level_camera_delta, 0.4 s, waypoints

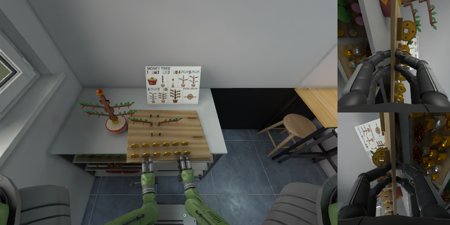R 83 841 304, -17 17 97, -17 97 -19, 1, tips 18 -10 145, 18 7 146, -18 8 146, -18 -9 146. L -126 799 276, -17 17 97, 16 -97 19, 1, tips 19 7 145, 18 -10 146, -18 -10 146, -18 7 145. Base. Head 0 52. Camera 881, 0 79 61, 100 0 0

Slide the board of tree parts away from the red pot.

R525515505501503491499t500529482i500460470m500460469r500540471 L522527513501504492499t500473483i500542469m500541470r500462472 B500500500
